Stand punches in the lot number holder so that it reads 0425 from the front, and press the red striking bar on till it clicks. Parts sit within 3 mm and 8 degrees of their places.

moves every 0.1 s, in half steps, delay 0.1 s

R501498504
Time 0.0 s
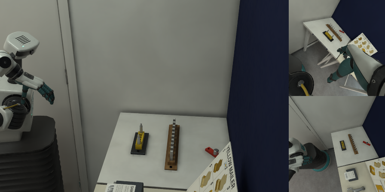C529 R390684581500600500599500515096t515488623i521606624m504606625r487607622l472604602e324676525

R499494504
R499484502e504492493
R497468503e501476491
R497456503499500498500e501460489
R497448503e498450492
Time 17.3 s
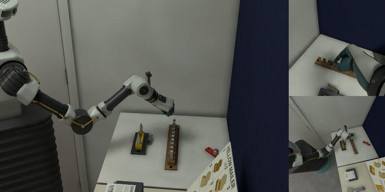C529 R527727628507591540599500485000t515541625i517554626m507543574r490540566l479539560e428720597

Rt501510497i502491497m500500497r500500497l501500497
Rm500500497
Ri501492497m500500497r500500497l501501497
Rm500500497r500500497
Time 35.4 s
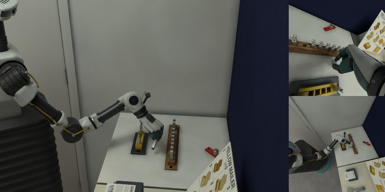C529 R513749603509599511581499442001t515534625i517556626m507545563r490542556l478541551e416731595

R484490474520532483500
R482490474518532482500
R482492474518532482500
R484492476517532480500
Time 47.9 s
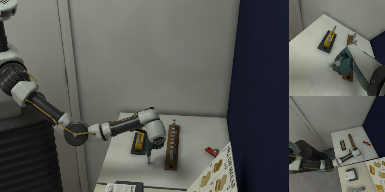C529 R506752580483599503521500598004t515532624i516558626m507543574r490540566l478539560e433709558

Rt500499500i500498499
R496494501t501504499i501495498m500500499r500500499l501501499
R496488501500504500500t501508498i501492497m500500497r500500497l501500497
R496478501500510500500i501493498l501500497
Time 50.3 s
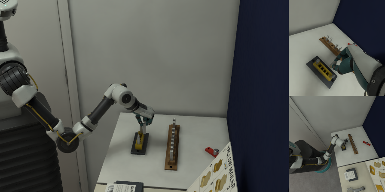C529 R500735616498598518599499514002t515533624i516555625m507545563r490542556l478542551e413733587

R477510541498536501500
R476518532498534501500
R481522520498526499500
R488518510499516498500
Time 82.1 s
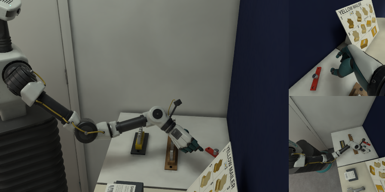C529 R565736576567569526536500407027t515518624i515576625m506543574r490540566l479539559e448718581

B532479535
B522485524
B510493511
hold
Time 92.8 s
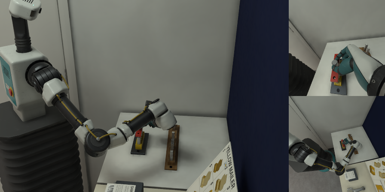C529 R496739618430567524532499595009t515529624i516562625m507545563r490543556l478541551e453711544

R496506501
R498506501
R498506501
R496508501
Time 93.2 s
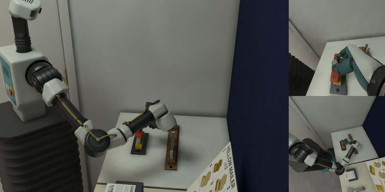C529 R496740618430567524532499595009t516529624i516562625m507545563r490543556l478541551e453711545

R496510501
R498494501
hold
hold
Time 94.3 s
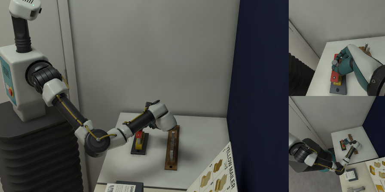C529 R496740617430567524532499595009t515529624i516562625m507545563r490543556l478541551e453711545

hold
Rt504517495
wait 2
Rt502509498i501492498
R497494503t499500500i500499500
R498496501t500498500i500502500
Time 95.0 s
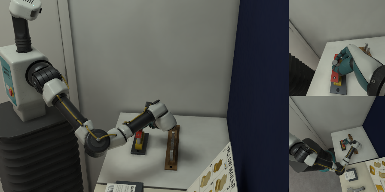C529 R496740618430567524532499595010t514528624i515562625m507545563r490543556l478541551e453711544

R498496501t501496500i500504500
R498486501t502491500i500512500m500500502r500499502l500499502
R499472498t501486500i500515500m500497504r500498506l500499504
R504450493t501490500m500498507r500498506l500499503
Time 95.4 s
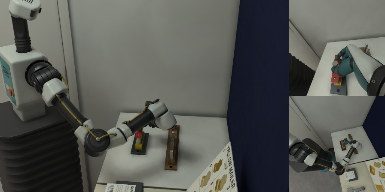C529 R496738618430567524532499595021t515521624i515571625m507544564r490542557l478541552e453711545

R511436482t500495500m500499507r500497504l501499505
R526430463m499501506r500499503
R540434446m499501504l501499504
R545440440t500501500r500500502l500500502
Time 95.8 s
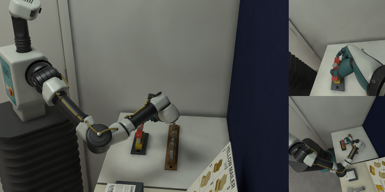C529 R500727612430567524532499595032t515514624i515579625m506543572r490539563l479539558e456704541

R538448447r500500502
R526462463l500500501
R516474476m500500501r500501501
R507486489r500501501
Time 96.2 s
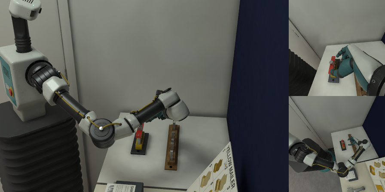C529 R508717602430567525532499595032t515514624i515579625m506543574r490540565l479539560e461696541

hold
hold
R496498501
hold
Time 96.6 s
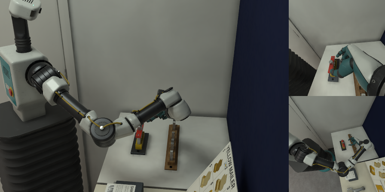C529 R508717602430567524532499595032t515514624i515579625m506543574r490540566l479539560e461696541

hold
hold
hold
hold
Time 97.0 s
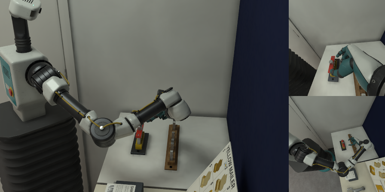C529 R508717602430567524532499595032t515514624i515579625m506543574r490540566l479539560e461696541

hold
hold
hold
hold
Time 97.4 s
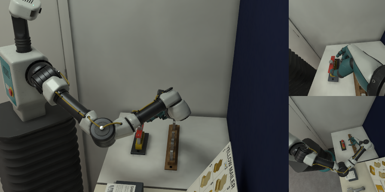C529 R508717602430567524532499595032t515514624i515579625m506543574r490540566l479539560e461696541

done
